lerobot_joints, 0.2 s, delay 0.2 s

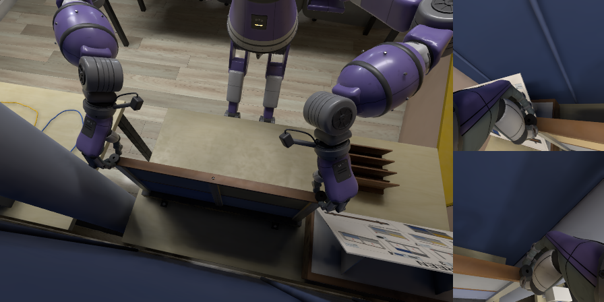R joints 124 53 -104 92 64 -69 67, 607 -295 1069, 0 0 -100, 93 -37 0, 17, tips 15 32 124, 24 64 125, 6 63 125, -10 40 60. L joints 125 40 -107 90 64 -80 89, 610 227 1068, 0 0 -100, -82 -57 0, 17, tips 16 -31 124, 23 -64 125, 5 -62 125, -10 -41 60. Torso joints 471. Base. Camera 799 63 1657, -40 -12 -91, -20 98 -4
{"right_j1.pos": 124.1, "right_j2.pos": 52.7, "right_j3.pos": -104.2, "right_j4.pos": 91.7, "right_j5.pos": 64.2, "right_j6.pos": -68.6, "right_j7.pos": 66.8, "right_grip.pos": 18, "right_thumb_x.pos": 14.6, "right_thumb_y.pos": 31.6, "right_thumb_z.pos": 123.7, "right_index_x.pos": 23.6, "right_index_y.pos": 64.3, "right_index_z.pos": 125.0, "right_middle_x.pos": 6.5, "right_middle_y.pos": 62.8, "right_middle_z.pos": 124.9, "right_ring_x.pos": -10.1, "right_ring_y.pos": 40.3, "right_ring_z.pos": 59.6, "left_j1.pos": 125.5, "left_j2.pos": 39.8, "left_j3.pos": -107.1, "left_j4.pos": 89.7, "left_j5.pos": 63.9, "left_j6.pos": -79.7, "left_j7.pos": 88.6, "left_grip.pos": 17, "left_thumb_x.pos": 16.2, "left_thumb_y.pos": -31.3, "left_thumb_z.pos": 123.6, "left_index_x.pos": 23.2, "left_index_y.pos": -63.9, "left_index_z.pos": 125.0, "left_middle_x.pos": 5.2, "left_middle_y.pos": -62.1, "left_middle_z.pos": 124.6, "left_ring_x.pos": -9.8, "left_ring_y.pos": -40.8, "left_ring_z.pos": 59.7, "t1.pos": 470.9, "forward.pos": 0.0, "left.pos": 0.0, "turn_left.pos": 0.0}

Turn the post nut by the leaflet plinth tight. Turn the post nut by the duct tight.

{"right_j1.pos": 123.6, "right_j2.pos": 39.5, "right_j3.pos": -105.6, "right_j4.pos": 80.6, "right_j5.pos": 64.7, "right_j6.pos": -91.9, "right_j7.pos": 102.1, "right_grip.pos": 2, "right_thumb_x.pos": 17.5, "right_thumb_y.pos": 47.6, "right_thumb_z.pos": 118.8, "right_index_x.pos": 22.9, "right_index_y.pos": 56.7, "right_index_z.pos": 122.9, "right_middle_x.pos": 5.7, "right_middle_y.pos": 55.4, "right_middle_z.pos": 121.8, "right_ring_x.pos": -10.1, "right_ring_y.pos": 41.4, "right_ring_z.pos": 56.9, "left_j1.pos": 123.7, "left_j2.pos": 50.5, "left_j3.pos": -104.2, "left_j4.pos": 90.4, "left_j5.pos": 76.6, "left_j6.pos": -54.7, "left_j7.pos": 37.6, "left_grip.pos": 1, "left_thumb_x.pos": 15.2, "left_thumb_y.pos": -47.4, "left_thumb_z.pos": 118.2, "left_index_x.pos": 22.4, "left_index_y.pos": -54.5, "left_index_z.pos": 122.5, "left_middle_x.pos": 5.4, "left_middle_y.pos": -54.1, "left_middle_z.pos": 121.5, "left_ring_x.pos": -9.8, "left_ring_y.pos": -42.4, "left_ring_z.pos": 55.8, "t1.pos": 471.2, "forward.pos": 0.0, "left.pos": -0.1, "turn_left.pos": 0.0}
